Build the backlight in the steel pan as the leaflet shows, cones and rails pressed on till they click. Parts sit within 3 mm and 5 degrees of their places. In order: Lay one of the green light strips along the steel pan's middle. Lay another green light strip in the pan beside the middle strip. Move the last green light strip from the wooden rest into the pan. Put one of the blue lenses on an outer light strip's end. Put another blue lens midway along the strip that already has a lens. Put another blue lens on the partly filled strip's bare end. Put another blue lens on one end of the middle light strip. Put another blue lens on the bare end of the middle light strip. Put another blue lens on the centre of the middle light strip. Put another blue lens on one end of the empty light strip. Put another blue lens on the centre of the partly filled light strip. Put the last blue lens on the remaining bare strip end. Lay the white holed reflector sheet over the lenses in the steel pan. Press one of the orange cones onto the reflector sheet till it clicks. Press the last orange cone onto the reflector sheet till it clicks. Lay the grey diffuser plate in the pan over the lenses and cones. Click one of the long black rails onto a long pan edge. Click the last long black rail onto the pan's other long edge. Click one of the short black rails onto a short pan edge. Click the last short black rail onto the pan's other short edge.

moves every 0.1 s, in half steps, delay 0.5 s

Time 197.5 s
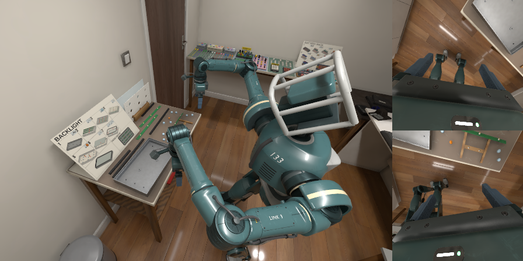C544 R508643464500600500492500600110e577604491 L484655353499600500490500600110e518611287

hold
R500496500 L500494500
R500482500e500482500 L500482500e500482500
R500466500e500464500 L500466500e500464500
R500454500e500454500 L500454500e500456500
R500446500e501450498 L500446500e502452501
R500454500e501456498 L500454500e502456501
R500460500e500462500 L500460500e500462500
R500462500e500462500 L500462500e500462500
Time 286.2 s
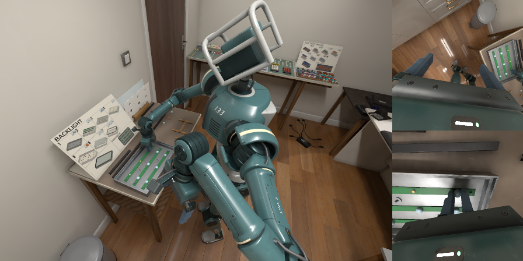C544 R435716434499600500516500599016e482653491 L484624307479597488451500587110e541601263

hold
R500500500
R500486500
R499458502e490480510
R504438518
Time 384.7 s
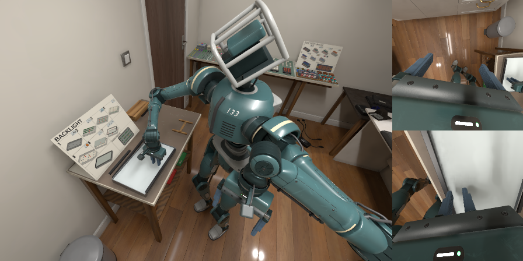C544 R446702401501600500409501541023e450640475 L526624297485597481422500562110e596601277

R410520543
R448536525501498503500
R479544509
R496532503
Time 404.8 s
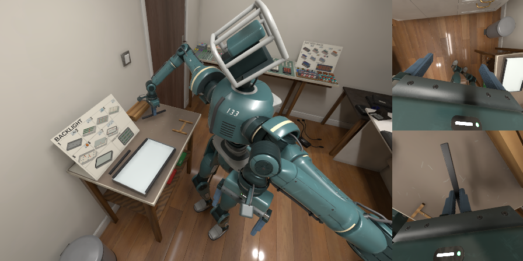C544 R437701493500599489458510590011e488597523 L526624297485597481422500562110e596601277

R544500387491562495500
R539500392491558495500
R528512422492542498500
R516526457496526500500
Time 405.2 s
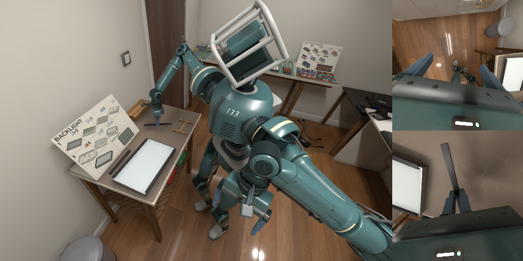C544 R447701467496598483504517598011e485599522 L526624297485597481422500562110e596601277

R508526481
R502518496499504497500
hold
R500504500500500500500
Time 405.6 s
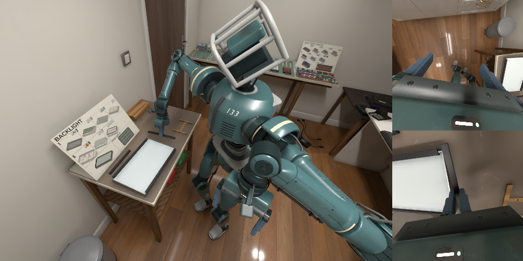C544 R453702448492598480536522591011e477608518 L526624297485597481422500562110e596601277

R500502500
hold
hold
R497506496502500501500
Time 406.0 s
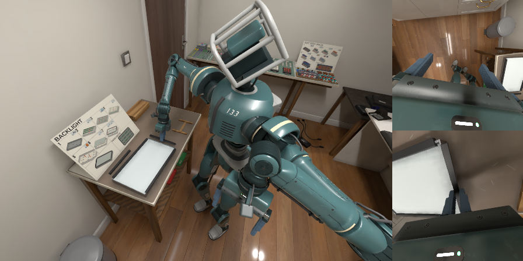C544 R454706446492598479542522588011e475611517 L526624297485597481422500562110e596601277

R494512490
R494512490502500501500
R497508494
R498504495
R497502494
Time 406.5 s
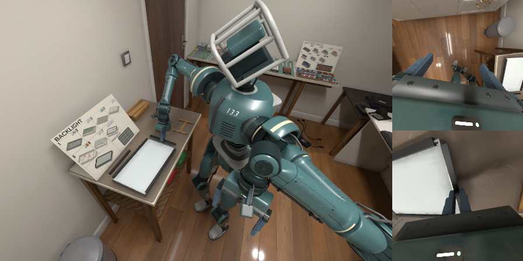C544 R454707445491598480541522588011e474612516 L526624297485597481422500562110e596601277

R498502492
R497504494
R497504496504500497500
R498502499509500496500
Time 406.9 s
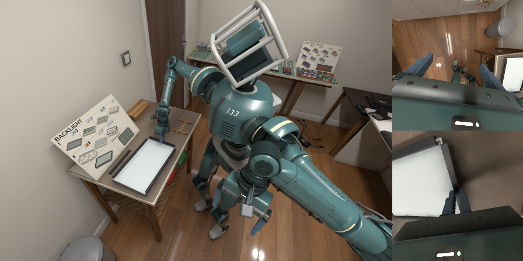C544 R453709444491598481541521589011e473614515 L526624297485597481422500562110e596601277

R501500498516500495500
R501502498520500492500
R500504500521500491500e471518473
R500504500518500491500
